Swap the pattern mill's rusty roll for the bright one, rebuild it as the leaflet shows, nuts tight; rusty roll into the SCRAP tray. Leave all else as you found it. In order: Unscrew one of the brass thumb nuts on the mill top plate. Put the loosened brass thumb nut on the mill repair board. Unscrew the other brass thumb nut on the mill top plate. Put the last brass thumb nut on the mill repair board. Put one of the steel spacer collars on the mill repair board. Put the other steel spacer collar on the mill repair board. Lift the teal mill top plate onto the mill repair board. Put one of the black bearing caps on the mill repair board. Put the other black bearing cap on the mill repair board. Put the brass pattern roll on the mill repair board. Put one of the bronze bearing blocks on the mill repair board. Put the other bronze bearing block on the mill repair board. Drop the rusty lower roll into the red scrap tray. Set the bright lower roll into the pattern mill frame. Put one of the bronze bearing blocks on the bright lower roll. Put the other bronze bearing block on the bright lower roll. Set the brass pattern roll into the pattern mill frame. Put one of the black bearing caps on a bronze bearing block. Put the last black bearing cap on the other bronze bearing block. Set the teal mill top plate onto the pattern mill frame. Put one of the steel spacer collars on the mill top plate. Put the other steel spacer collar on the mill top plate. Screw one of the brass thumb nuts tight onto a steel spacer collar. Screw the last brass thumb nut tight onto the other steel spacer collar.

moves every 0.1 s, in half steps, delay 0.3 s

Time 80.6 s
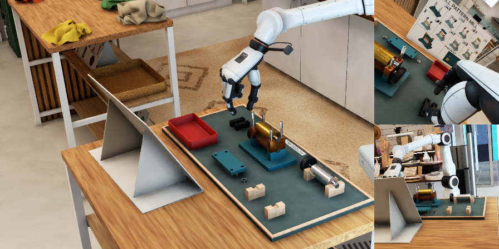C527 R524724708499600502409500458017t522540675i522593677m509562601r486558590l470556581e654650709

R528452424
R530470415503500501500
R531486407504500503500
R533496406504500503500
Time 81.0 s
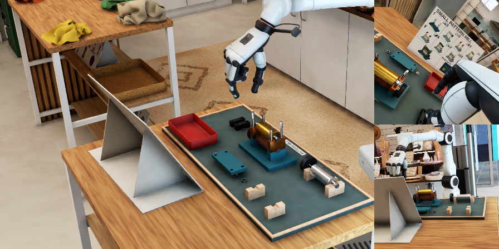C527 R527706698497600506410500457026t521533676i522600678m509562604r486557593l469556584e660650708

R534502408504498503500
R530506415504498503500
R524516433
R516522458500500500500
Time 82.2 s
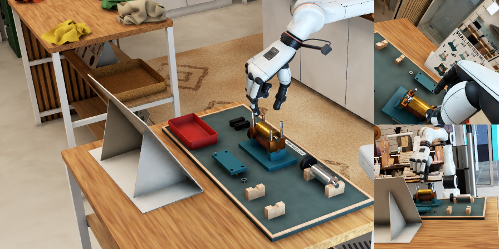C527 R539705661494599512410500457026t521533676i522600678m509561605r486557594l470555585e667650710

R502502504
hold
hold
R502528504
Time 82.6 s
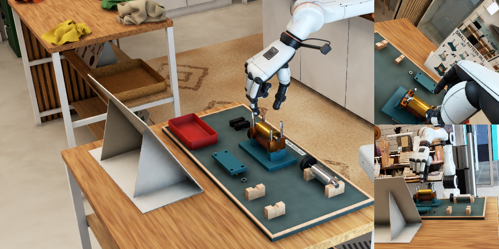C527 R539705662494599512410500457026t521533676i522600678m509561605r486557594l470555585e667650710

R502558504
R501574502500498500500
R503572501t500503500i499497500
R503554501t500505500i499494500
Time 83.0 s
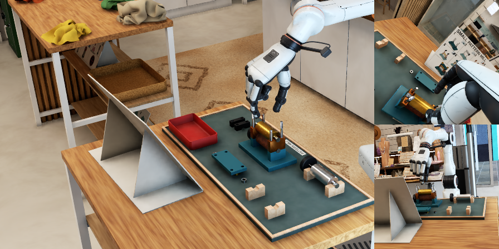C527 R539709662494599512410500457026t521533676i522600678m509561605r486557594l470555585e667650710

R503532501
Rt500504500i500493499
R502504504t500503500i501493499
Rt500503500i501494500
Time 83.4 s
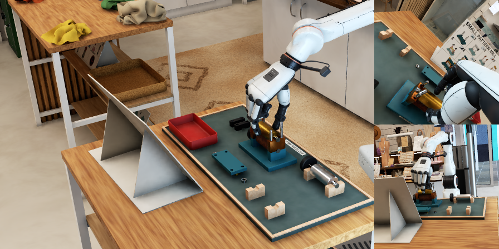C527 R539722662494599512410500456021t521537676i521597678m509561605r486557594l470555585e667650710

Rt500505499i501495499r500500499
Rt501516496i502483495m500500496r500500496l500501497
Rt502528491i504472490m500499495l501500496
Rt503530490i505470489m500500495r500500496l501501496
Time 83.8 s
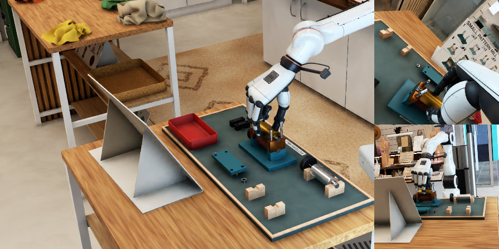C527 R539723662494599512410500456017t521539677i522593679m509561605r486557594l470555585e667650710

Rt503531490i505469489m500500495r500500496l501501496
Rm500500495r500500496
Rm500500496r500501496l500501497
R501496502m500500496r500501496l500501497
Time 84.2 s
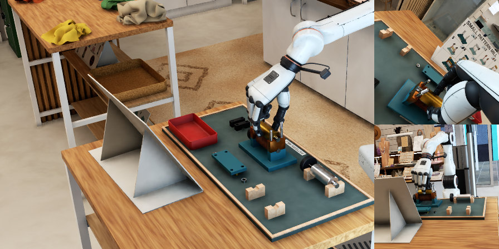C527 R539723662494599512410500456014t522541676i522591678m509561600r486557589l470556580e667650710

R501476502m500500496r500501496l500501497
R501452502m500500496r500501496l500501497
R504434503
R504428503m500502498r500502497l500501498
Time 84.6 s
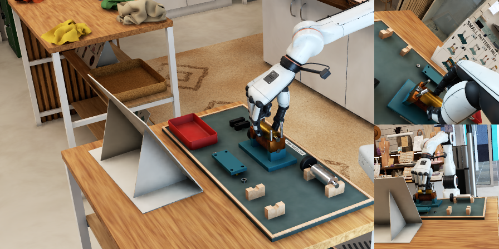C527 R539723662494599512410500456014t522541676i521591678m509562594r486558584l470558576e667650710

R503424501
R501426493
R496442462
R490462429m500501499r499501499
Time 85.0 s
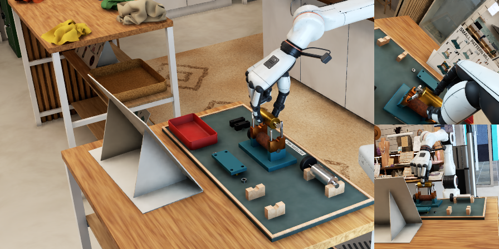C527 R539709662494599512410500456015t522541676i521591678m510563590r486560580l469559573e668650710

R487482405
R489492400
R489496400
R489496400
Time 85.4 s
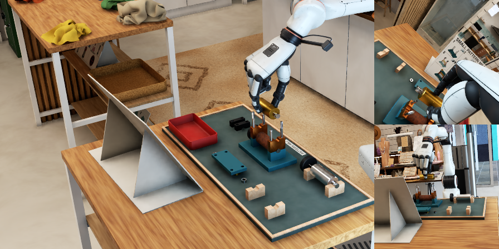C527 R537699651494599513410500457015t522541676i521591678m510564589r486561579l469559572e662650709

R489498400
R489504400
R487516405
R488532412
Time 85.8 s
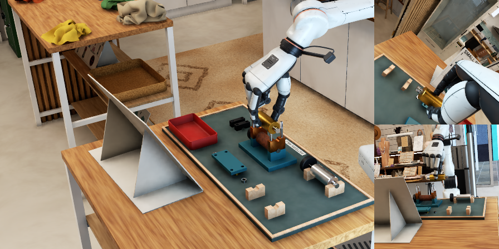C527 R534698628494599513410501457016t522541676i521591678m510564589r486561579l469559572e650650701

R490554424
R494572440
R496586462
R497590477
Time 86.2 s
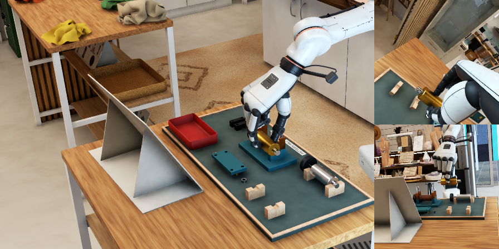C527 R532704607494599513410501457016t522541676i521591678m510564589r486561579l469559572e640654689

R500580491
R500558500
R502528504
hold
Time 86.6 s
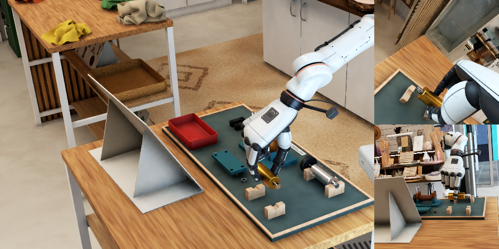C527 R530723598494599513410501456016t522541676i521591678m510564589r486561579l469559572e635657683

hold
hold
R502498504
R498500501
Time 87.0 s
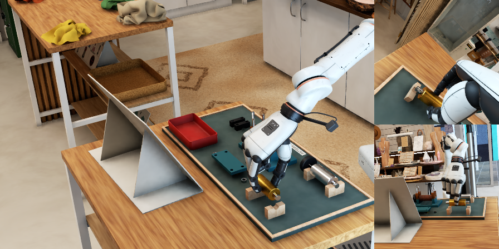C527 R530729598494599512410500456016t522541676i521591678m510564589r486561579l469559572e635657683

R495504494500496500500
R494512492
R496520497
R501522502
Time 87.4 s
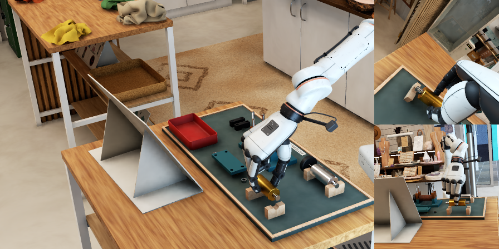C527 R530730598494599512410500456016t522541676i521591678m510564589r486561579l469559572e635657683

R502520504
R502514504
R502504504
hold
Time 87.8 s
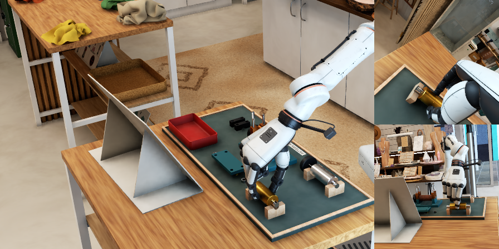C527 R529735597494599513411500455016t522541676i521591678m510564589r486561579l469559572e634658681

hold
R501502502t501516496i503484496
Rt501500500i500499500
Rt500499500i500501500
R502498504t500499500i500501500
R504474503t500499500i500502500
R503444505497500499500t500501500i500500499
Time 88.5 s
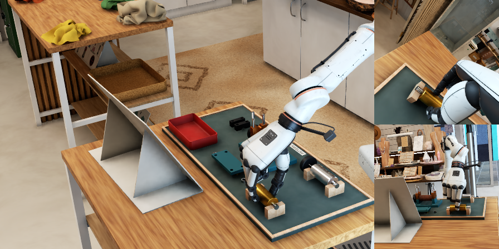C527 R529736597494599512411500455018t522539677i522592678m510564589r486561579l469559572e633658681

R505416509495500498500t500495500i500506500m500499502r500499502l500499502
R505404518494500497500t500490500i500511500m500500503l500500504
R509402531493500495500t500489500i500512500m499497511r500497508l500499505
R514410549491500496500m499497511r500498506l502497508
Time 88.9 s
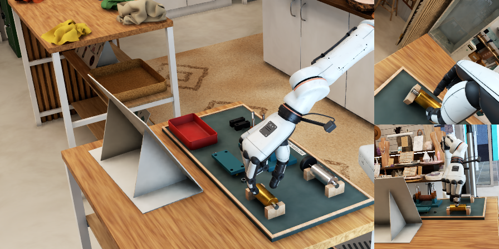C527 R529728597494599511411500455019t522538677i522593678m510564589r486561579l469559572e634658682

R520428569491502496500m499499510
R525446584493502495500t500499500m500501506r500500503l501499503
R527468596492500493500r500500503l500500503
R528488602490500494500r500500503
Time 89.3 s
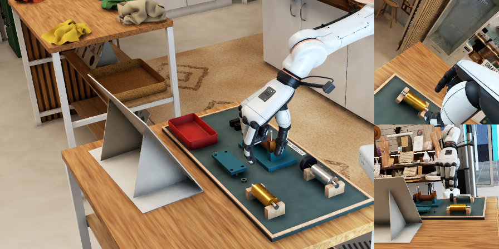C527 R531708605497600505411499455035t522527677i522606678m509561601r486558587l469557580e638655688

R527498605493502495500t499500500r500500503
R529500604493502495500r500500503l501499501
R528502602493502495500
R526506599495502494500r500500502
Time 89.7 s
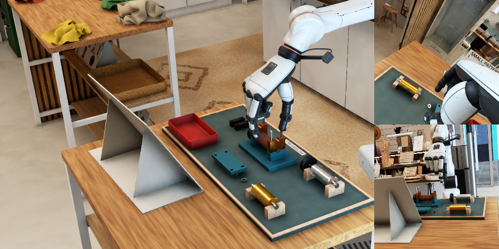C527 R537702625500600497410499456037t522526677i522606678m509562605r486558591l469556584e649651700

R522514581495500496500
R515522555498500496500
R508518528
hold
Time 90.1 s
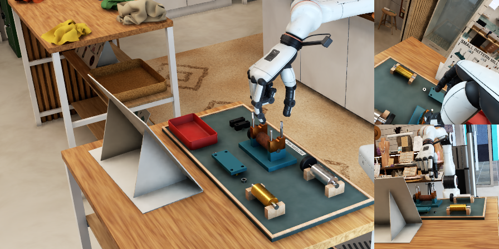C527 R543702646503600491410499457037t521526677i522606678m509562605r486557593l470555585e663650709

R501502502502500499500
hold
R504506503
R502532504
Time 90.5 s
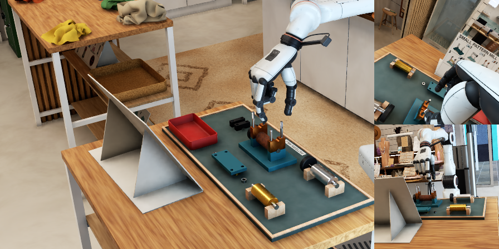C527 R544705651504599490410500457037t521526677i522606678m509562605r486557594l470555585e667650710

R501560502
R499576503500502500500
R502576504t500503500i500498500
R502558504t500506500i500496500
